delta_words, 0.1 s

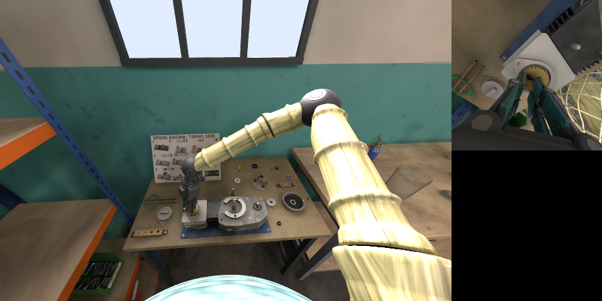R -173 645 409, -17 98 -12, 58 1 -81, 16. Camera 1576, 0 61 79, 100 0 0

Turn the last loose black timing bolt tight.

R right 4 near 5 ccw 22
